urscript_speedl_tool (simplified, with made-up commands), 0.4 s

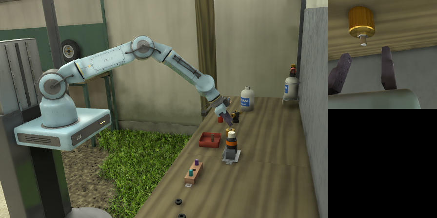R 274 459 1248, 55 82 -13, 24 -1 97, 52. Base. Camera 534, -2 30 95, 100 7 0

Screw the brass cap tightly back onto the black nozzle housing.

speedl(in_tool([0.024, -0.002, 0.030, 0.00, 0.00, 0.00]), a=5)
rq_move(70)
set_base([0.000, 0.000, 0.000])
